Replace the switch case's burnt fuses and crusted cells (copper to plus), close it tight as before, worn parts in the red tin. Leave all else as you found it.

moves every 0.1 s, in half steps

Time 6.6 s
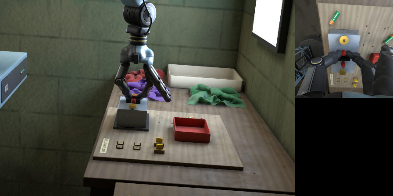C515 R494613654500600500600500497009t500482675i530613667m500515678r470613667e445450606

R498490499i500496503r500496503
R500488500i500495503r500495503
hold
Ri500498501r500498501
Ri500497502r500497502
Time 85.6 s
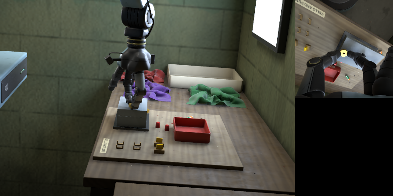C515 R493612632500600500453500588018t500479675i530626656m500519677r470626655e458449574

R496502499498396499500e535522451
R496502499498396499500
R496502499499396502500
R496502499499398502500
R496502499499398502500
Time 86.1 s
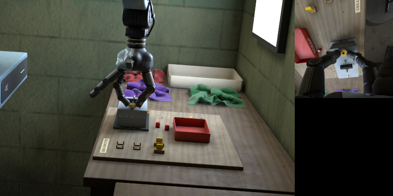C515 R493612632500600500401500514017t500478675i530626656m500519677r470626655e467455561

R496502499500400500500
R499502497500402500500
R499502497500404500500
R498504499499404502500
R498502499500424500500
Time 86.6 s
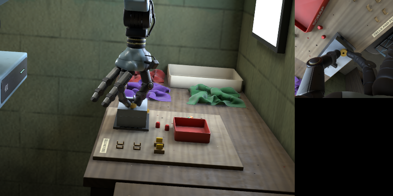C515 R493612632500600500426500433017t500478675i530626656m500519677r470626655e475463550

R498502499500462500500
hold
hold
hold
R498500499t500506498m500491497
R498498499499508502500t500501500m500500501
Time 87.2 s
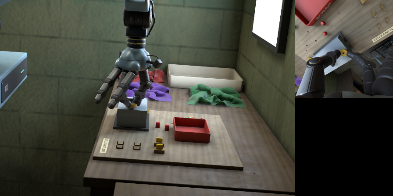C515 R493612632500600501433501426017t500478675i530626656m500519677r470626655e476464548

R498496499499540502500t500499500m500501500
R498496499500576500500
R498496499500596500500t500499499m500501499
R500498500500600500500
R502500501500600500500t500496500m500505500
